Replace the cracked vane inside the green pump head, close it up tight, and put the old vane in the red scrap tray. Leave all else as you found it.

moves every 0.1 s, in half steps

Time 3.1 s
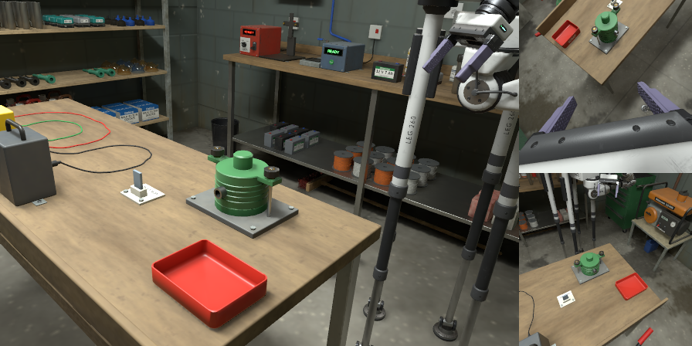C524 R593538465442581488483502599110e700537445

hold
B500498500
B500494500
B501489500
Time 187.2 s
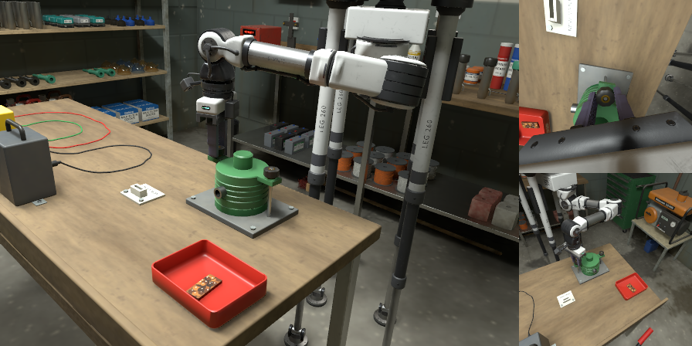C524 R480589472500600500542500591030e566539445

R500498496500618500500
R501498494500618500500
R501498494500618500500e499522497
R501498494500616500500
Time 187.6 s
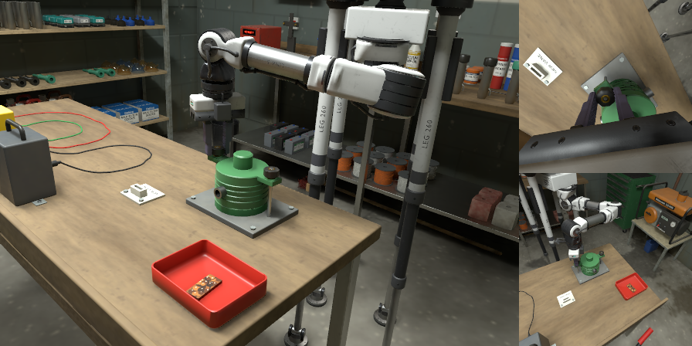C524 R480589472501600500596499529030e565543445

R501498494500616500500e500500500
R501498494500616500500e504480502
R501498494499618502500
R501498494499618502500
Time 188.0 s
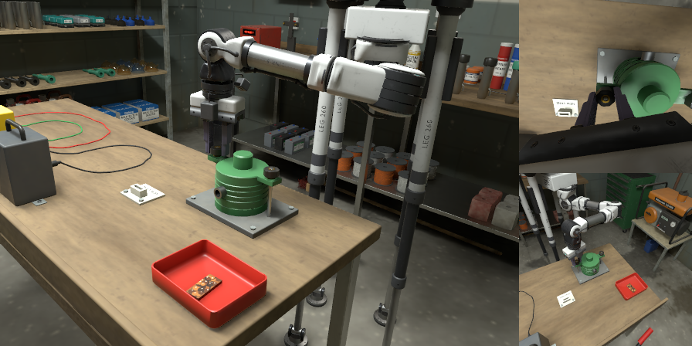C524 R480589472501600500586499449030e565542445

R501498494499616502500
R501498494499616502500
R501498494500610500511
R501498494500572500500
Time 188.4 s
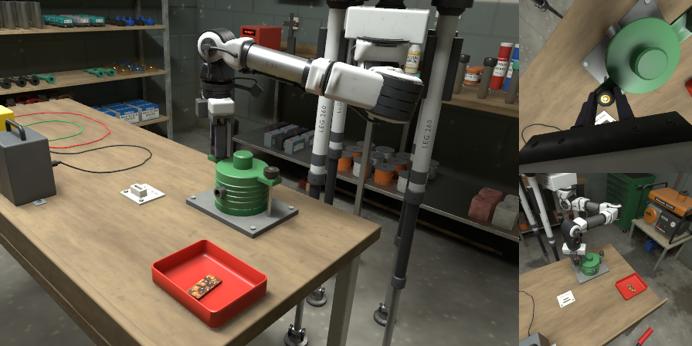C524 R480589472501600500525499403030e564545445

hold
hold
hold
hold
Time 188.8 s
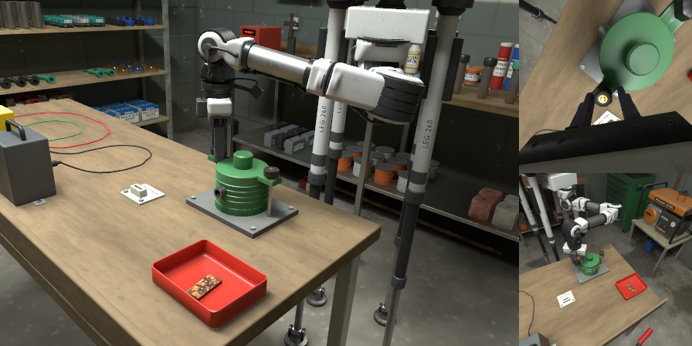C524 R481589471501600500520499402041e565545445

R499500502500492500500
R499502502500454500500e505470502
R499502502500412500500e509454504
R502500501500388500500
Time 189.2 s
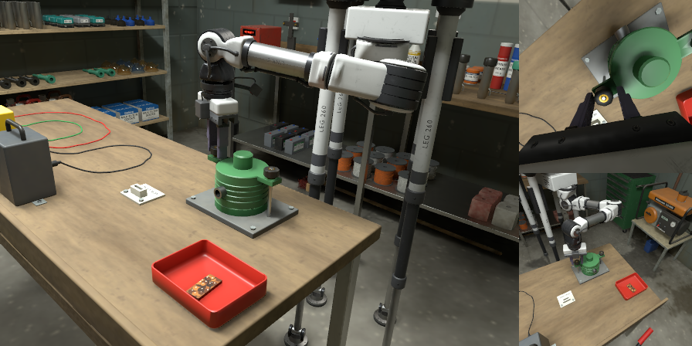C524 R481589471501600500558499418041e565540445

R501500503500384500500
R500500500500384500500
R499500502500382500500
R500500500500382500500
